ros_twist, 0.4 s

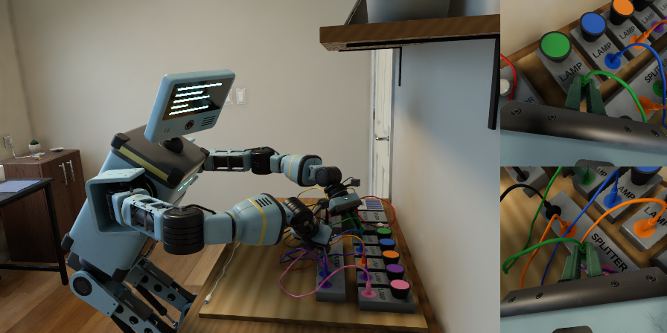R 655 -168 75, 34 58 -74, 87 -50 1, 11. L 763 -29 73, 45 -51 -73, -76 -65 -1, 10. Base. Camera 663 -1324 631, -18 95 -25, 98 17 -6

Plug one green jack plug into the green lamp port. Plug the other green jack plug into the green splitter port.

right_twist: {linear: {x: 0.000, y: 0.000, z: 0.000}, angular: {x: 0.00, y: 0.00, z: 0.00}}
right_gripper: {position: 0.000}
left_twist: {linear: {x: -0.005, y: 0.005, z: -0.031}, angular: {x: 0.00, y: 0.00, z: 0.00}}
left_gripper: {position: 0.000}
cmd_vel: {linear: {x: 0.000, y: 0.000}, angular: {z: 0.000}}
